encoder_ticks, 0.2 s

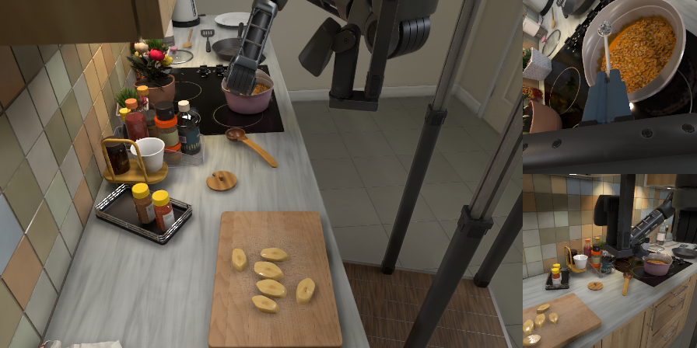R joints 48 104 -129 126 53 -111 12, 736 -214 1049, 20 -88 -43, -88 4 -48, 4. Torso joints 431. Camera 461 970 1604, 14 -78 -62, -98 -17 0
2589,3228,578,3477,2657,789,2181,4,431

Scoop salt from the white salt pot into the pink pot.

2575,3222,574,3454,2649,773,2406,0,431
